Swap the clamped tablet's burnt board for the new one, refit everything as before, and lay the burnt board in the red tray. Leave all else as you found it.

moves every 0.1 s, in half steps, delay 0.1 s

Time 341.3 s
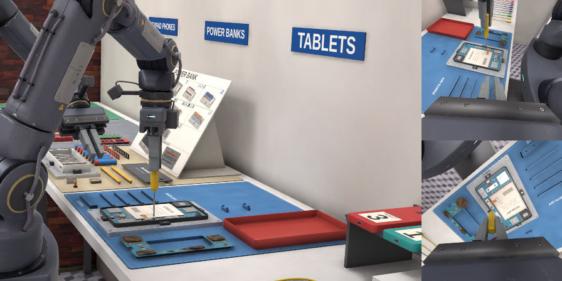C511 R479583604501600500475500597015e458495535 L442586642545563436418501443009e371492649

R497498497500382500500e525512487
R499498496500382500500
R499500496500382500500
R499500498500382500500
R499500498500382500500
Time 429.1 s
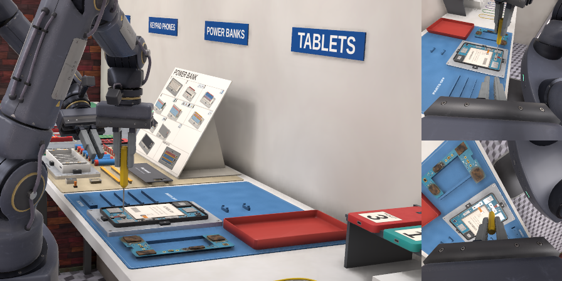C511 R462582606500600501401500485015e454493534 L442586642545563436418501443009e371492649

R492498514500406500500
R492500514502402499500
R491502510500404500500
R492502507500402500500
R495504504500408500500
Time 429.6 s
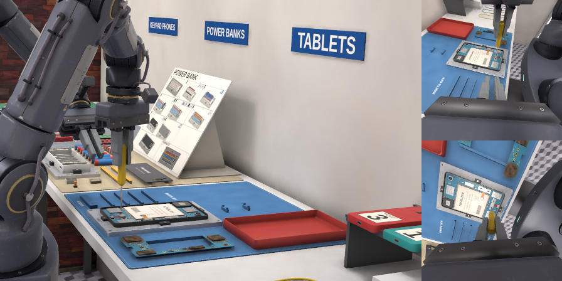C511 R460583610499600500452500412015e460496537 L442586642545563436418501443009e371492649

R498502501502446499500
R497500499502482499500
hold
hold
hold
R499502498498468501500
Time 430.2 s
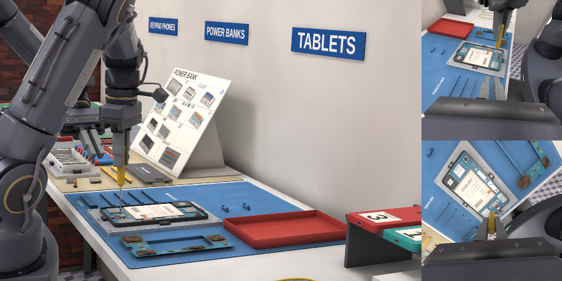C511 R460583610500600501475501403015e461497537 L442586642545563436418501443009e371492649

R499504498498440501500
R499506498500456500500
R499506496502492499500
R499504498500544500500
R499502498500588500500
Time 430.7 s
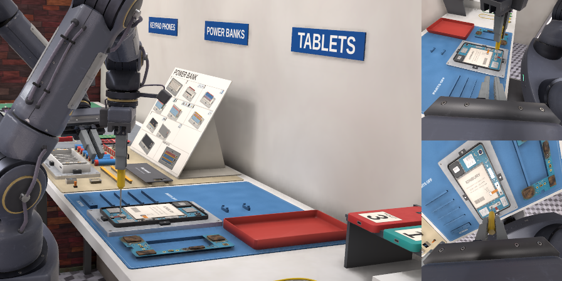C511 R460585610499600500497500400015e463498537 L442586642545563436418501443009e371492649

R499502498500608500500
R497502499500612500500
R497502499500612500500
R499502498500612500500
R499502498500614500500
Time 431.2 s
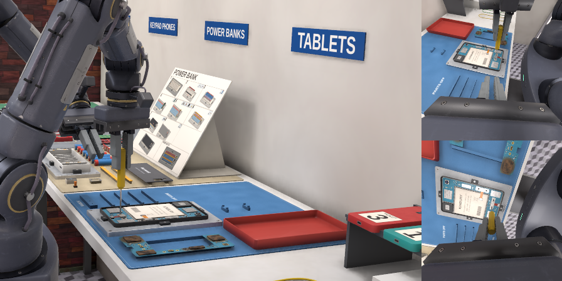C511 R460585610499600501410500457015e456495538 L442586642545563436418501443009e371492649

R499502498500614500500
R499502498500614500500
R501502497500612500500
R499502498500614500500
R499502498499614498500
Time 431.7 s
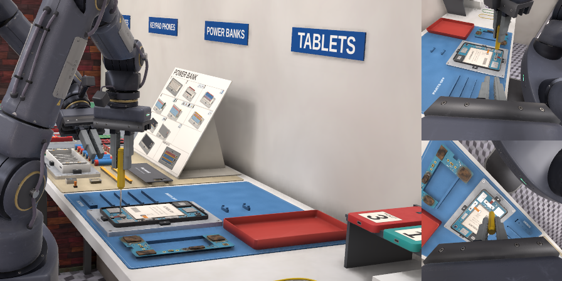C511 R461585610500600501412500548015e450492540 L442586642545563436418501443009e371492649

R499502496499614498500
R499502496500610500500
R499502496500612500500
R499502496500614500500
R499502496500612500500
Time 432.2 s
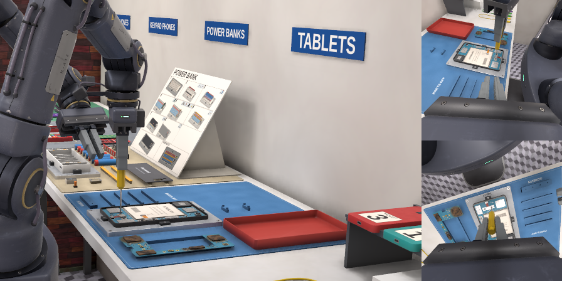C511 R461585610501600500498500600015e444491542 L442586642545563436418501443009e371493649

R499502496500614500500
R499502496500614500500
R497502497500612500500
R497502497499612498500
R497502499500598500500
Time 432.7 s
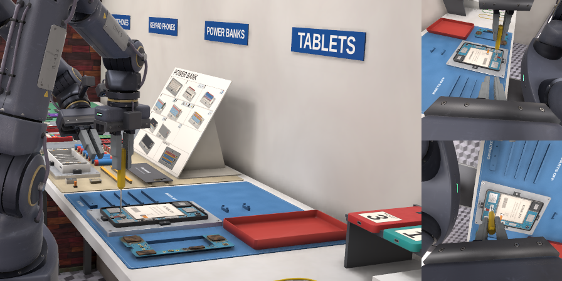C511 R460585610500600499585500552015e437490545 L442586642545563436418501443009e371492649

R499496498500526500500
R499490498500444500500
R499490498500400500500
R499494498500388500500
R499498498500384500500
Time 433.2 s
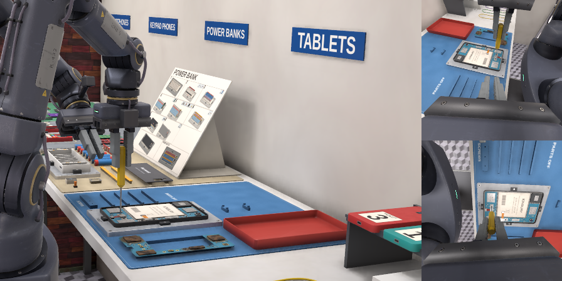C511 R460583610501600499571500570015e440490543 L442586642545563436418501443009e371493649

R499498498501380502500
R499498498501382502500
R499498498500382500500
R497500499500382500500
R499500498500382500500
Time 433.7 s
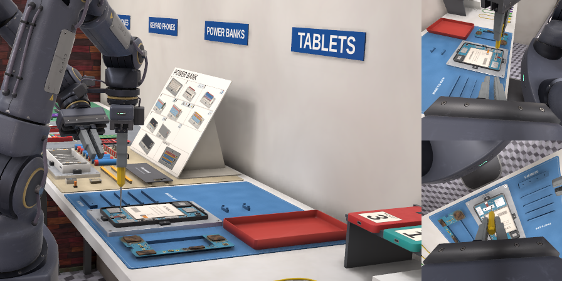C511 R461583610501600500468500595015e447491541 L442586642545563436418501443009e371492649

R499498498500384500500
R497498499500382500500
R497498499500384500500
R499500498501384502500
R497500499501382502500
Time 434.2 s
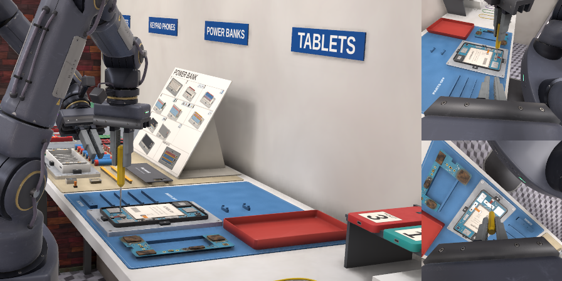C511 R460583610500600500401500514015e453493539 L442586642545563436418501443009e371492649

R497498497502380499500
R497498497502382499500
R499500496500384500500e518508498
R499500498500382500500
R499498498500390500500
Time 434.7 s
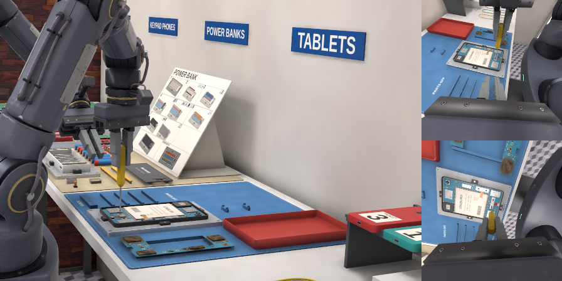C511 R460584610499600500444500417015e459496537 L442586642545563436418501443009e371493649

R499498496500430500500
hold
hold
hold
R497500499502476499500
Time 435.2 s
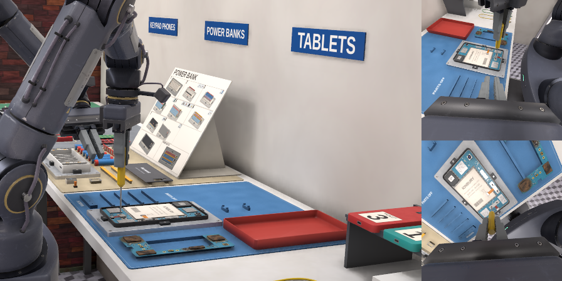C511 R460583610499600500483499402015e461497537 L442586642545563436418501443009e371493649

R497500499502450499500
R499502498500442500500
R499502498500448500500
R499504498500468500500
R499506496500496500500
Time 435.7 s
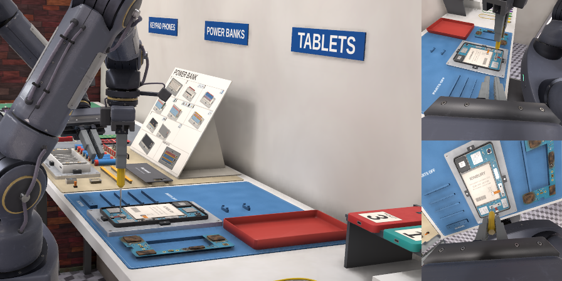C511 R460584610499600500524500403015e464498537 L442586642545563436418501443009e371493649

R497506499500546500500
R497502499500594500500
R498502501500616500500
R498502501500618500500
R497502499500618500500
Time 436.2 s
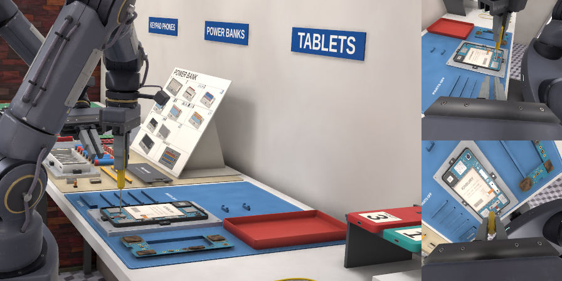C511 R460585610499600500451500413015e459496538 L442586642545563436418501443009e371493649

R499502498502620499500
R499502498502620499500
R499502498500620500500
R499502498500620500500
R501502497500618500500
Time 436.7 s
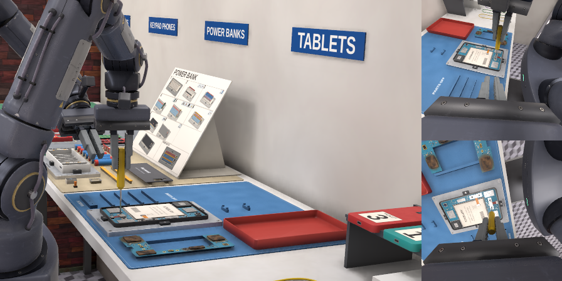C511 R460585610500600500400500494015e452493539 L442586642545563436418501443009e371493649

R499502498500618500500
R499502498500616500500
R499502496500618500500
R499502496502620499500
R499502496502620499500
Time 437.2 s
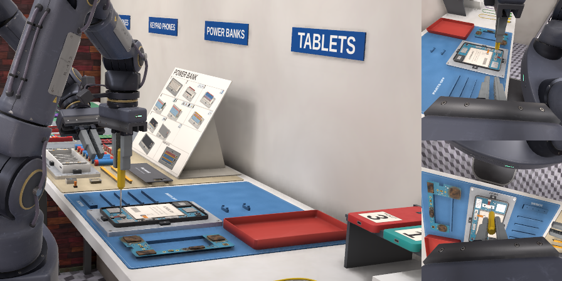C511 R461585610500600500450500586015e446491541 L442586642545563436418501443009e371493649

R499502498500618500500
R499502498500618500500
R497502499500620500500
R497502497500620500500
R497502497502616499500
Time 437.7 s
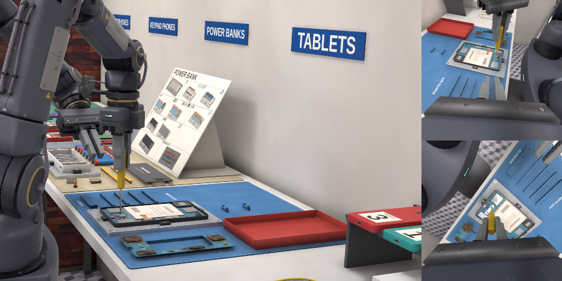C511 R461585610500600499555500584015e439490544 L442586642545563436418501443009e371493649

R497502497502618499500
R497500499500604500500
R499494498500526500500
R499488498500442500500
R499490498501400502500
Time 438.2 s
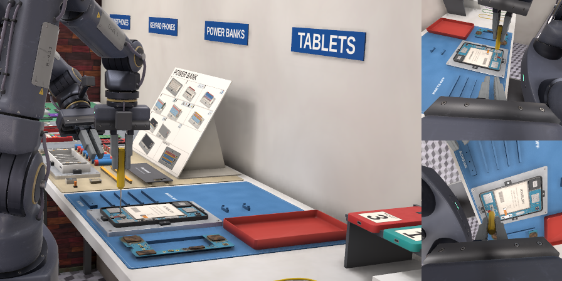C511 R460584610501600499593500536015e436490545 L442586642545563436418501443009e371493649

R499496498501388502500
R499498498502384499500
R499498498502384499500
R499498498500382500500
R499500498500382500500
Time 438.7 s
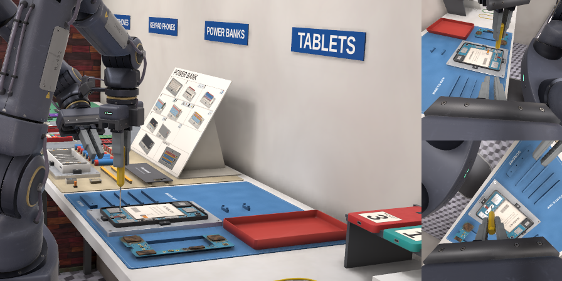C511 R460583610501600500514500599015e443491541 L442586642545563436418501443009e371493649

R500500500500380500500
R499498498500384500500
R497498499500382500500
R497498499500382500500
R497500499500382500500
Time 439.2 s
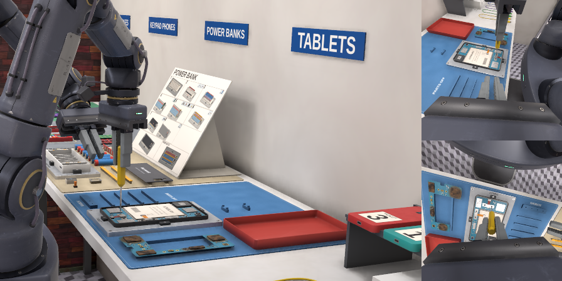C511 R460583610500600501417500555015e450492540 L442586642545563436418501443009e371493649

R499500498500382500500
R499498496500382500500
R497498497502382499500
R497498497502382499500
R497500497500382500500
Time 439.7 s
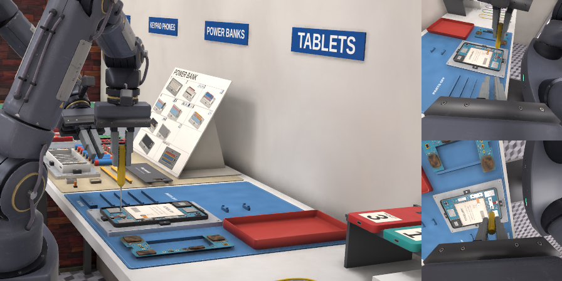C511 R460583610500600501413500450015e456495538 L442586642545563436418501443009e371493649

R499500498500380500500
R499498498500390500500
R497498499500432500500
hold
hold
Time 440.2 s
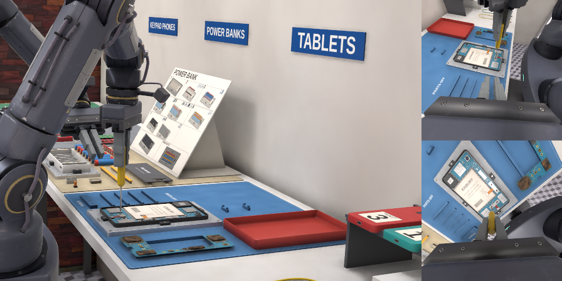C511 R460583610499600500482500402015e461497537 L442586642545563436418501443009e371493649

hold
R499500496502472499500
R500502496502446499500
R500502496500438500500
R499502496500442500500e509504501
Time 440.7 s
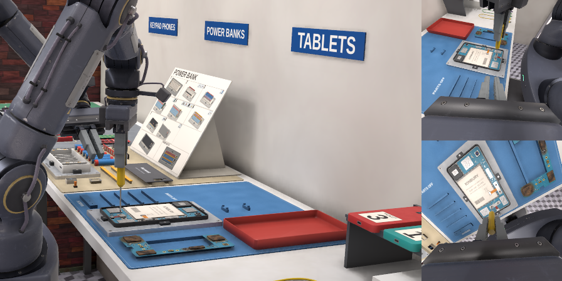C511 R460584610499600500514500401015e463498537 L442586642545563436418501443009e371493649

R499504498500464500500
R497506499500496500500
R497506499500548500500
R499502498500594500500
R499502498500612500500
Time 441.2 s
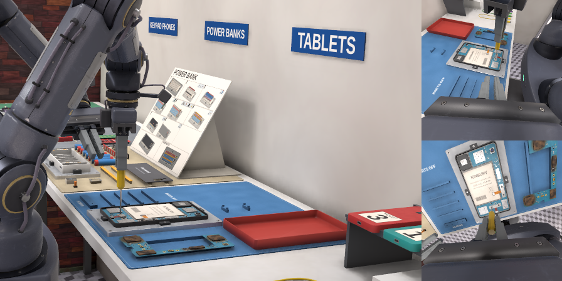C511 R460585610499600500505500400015e462497537 L442586642545563436418501443009e371492649

R497502499500618500500
R497502499500620500500
R499502498500620500500
R499502498500618500500
R499502498500620500500
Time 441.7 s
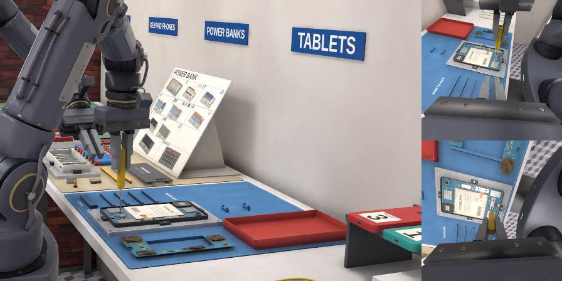C511 R460585610500600501414500450015e455494539 L442586642545563436418501443009e372492649

R501502497500620500500
R501502497500620500500
R499502498500620500500
R499502496500620500500
R499502496500618500500
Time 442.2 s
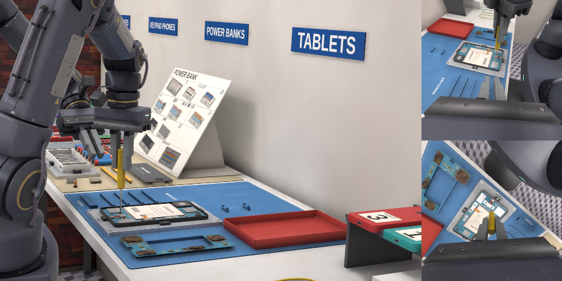C511 R461585610500600500416500555015e448492541 L442586642545563436418501443009e372492649

R499502496500620500500
R499502496500620500500
R499502496500620500500
R499502496500618500500
R499502496500618500500
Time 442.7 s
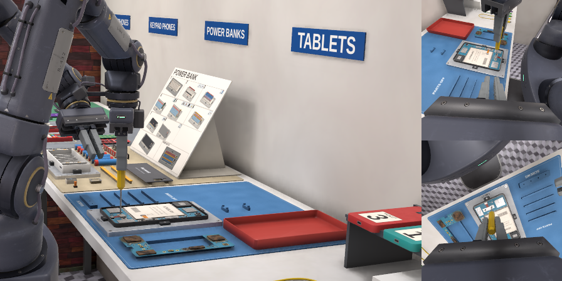C511 R461585610501600500513500599015e442490543 L442586642545563436418501443009e372492649

R499502496500618500500
R497502499500618500500
R497502499500620500500
R497500499500606500500
R499494498502528499500
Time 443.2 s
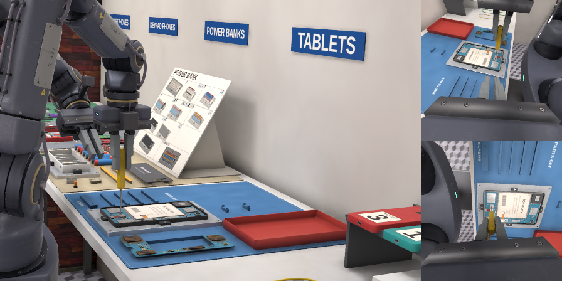C511 R460585610500600499594500535015e435490546 L442586642545563436418501443009e372492649

R499488498502444499500
R499490498500400500500
R499496498500388500500
R499498498500384500500
R499498498500382500500
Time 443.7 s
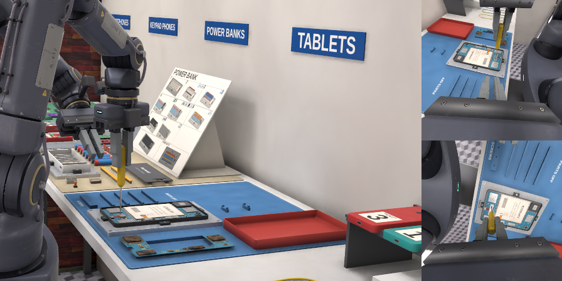C511 R460583610501600500545500589015e440490543 L442586642545563436418501443009e371492649

R499498498500382500500
R499500498500382500500
R499500498500380500500
R499498498500382500500
R497498499500384500500
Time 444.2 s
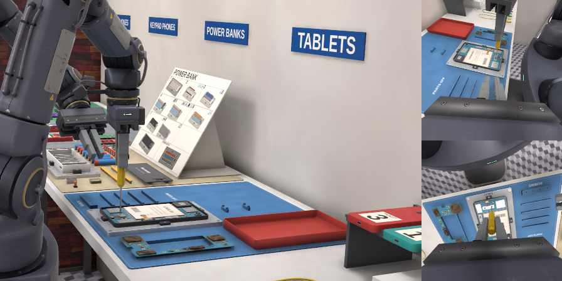C511 R461584610501600500448500585015e447491540 L442586642545563436418501443009e371492649

R497498499500384500500
R497498499500384500500
R499500498500380500500
R499500496500382500500
R497498497502384499500
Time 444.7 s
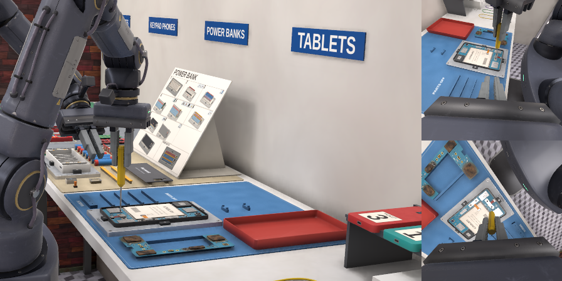C511 R461584610500600500400500492015e453493539 L442586642545563436418501443009e371492649

R497498497502380499500
R497500497500384500500
R499500498500382500500e519510499
R499498498500390500500
R497498497500430500500
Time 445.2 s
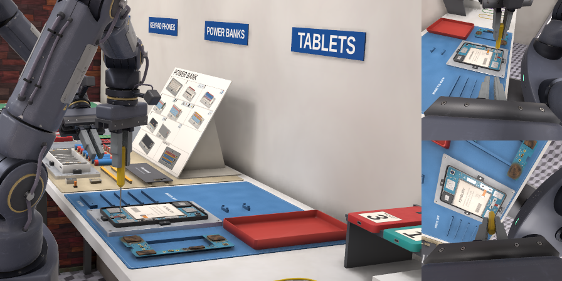C511 R460584610499600500463500407015e459496537 L442586642545563436418501443009e371493649

hold
hold
R499498498502500499500
hold
hold
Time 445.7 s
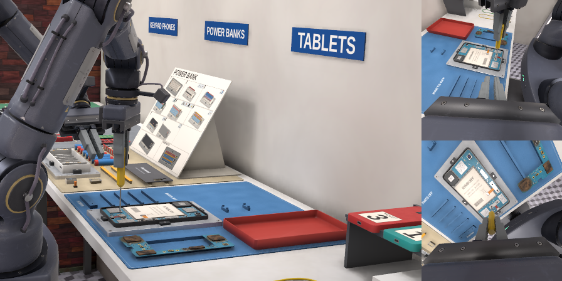C511 R460583610499600501482501402015e460496537 L442586642545563436418501443009e371493649

R499500498499474498500
R499502498497446499500
R499504498498438501500
R499504498500442500500
R499504496502464499500
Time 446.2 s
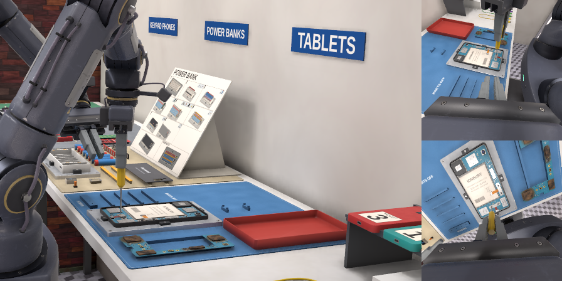C511 R460584610499600499520499402015e463498537 L442586642545563436418501443009e371493649

R497506497500496500500
R497504499500548500500
R499504498501594502500
R500504500501616502500
R498504501500620500500
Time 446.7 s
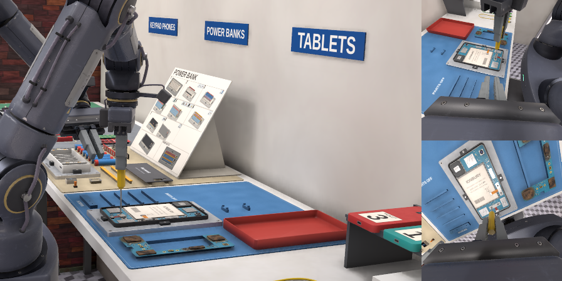C511 R460585610499600500484500401015e460496538 L442586642545563436418501443009e371493649

R497504499499620498500
R497504499502622499500
R499504498502618499500
R501504497500620500500
R502504499500622500500
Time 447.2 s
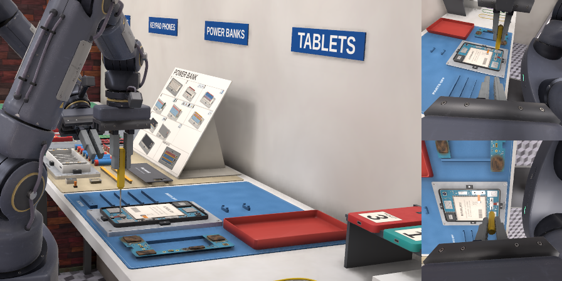C511 R460585610500600500405500470015e453493539 L442586642545563436418501443009e371493649

R502504499500620500500
R501504497501620497500
R499504498501622497500
R501504497499620498500
R501504497500620500500
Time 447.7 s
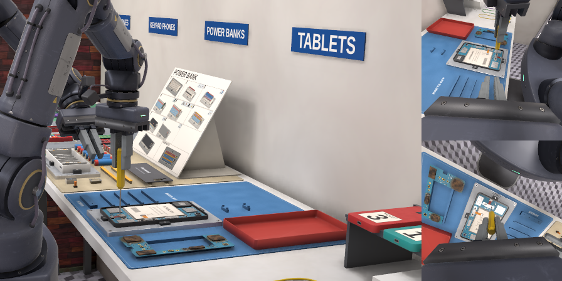C511 R460585610500600500432500573015e446491541 L442586642545563436418501443009e371493649

R500504496500620500500
R499504496499622498500
R499504496499622498500
R499504496499622498500
R499504496500618500500
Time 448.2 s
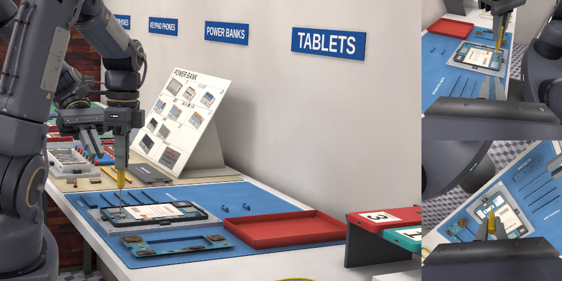C511 R460585610500600500536500593015e440490544 L442586642545563436418501443009e371493649

R499504496500618500500
R499504496500620500500
R499504496500604500500
R499498496500526500500
R499492498500446500500
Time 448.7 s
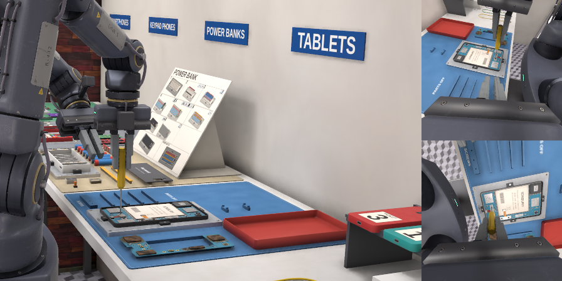C511 R460585610500600500597500524015e434490546 L442586642545563436418501443009e371493649

R499492498500402500500
R499494498500388500500
R499498498500382500500
R499498498500386500500
R499498498500384500500
